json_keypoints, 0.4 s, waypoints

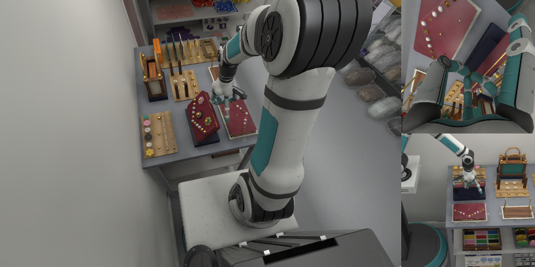R 514 -35 179, 0 1 -100, 36 93 1, 7, tips 0 -10 133, 99 -33 139, 7 10 133, -8 10 133, -100 -33 139. Base. Head -12 60. Camera 7 173 825, 49 -10 -87, -21 -98 0
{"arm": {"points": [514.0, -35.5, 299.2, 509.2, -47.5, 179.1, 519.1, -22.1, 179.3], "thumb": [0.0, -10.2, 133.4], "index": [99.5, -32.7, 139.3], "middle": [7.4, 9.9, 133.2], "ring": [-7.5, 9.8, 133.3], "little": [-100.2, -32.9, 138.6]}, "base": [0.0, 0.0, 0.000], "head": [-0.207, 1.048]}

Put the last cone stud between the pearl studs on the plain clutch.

{"arm": {"points": [500.1, -168.4, 216.5, 496.8, -177.9, 96.5, 504.0, -159.2, 96.5], "thumb": [0.0, -7.3, 131.3], "index": [99.5, -32.9, 139.2], "middle": [4.6, 6.9, 130.9], "ring": [-5.3, 7.6, 131.4], "little": [-100.1, -32.9, 138.7]}, "base": [0.2, 0.0, 0.000]}
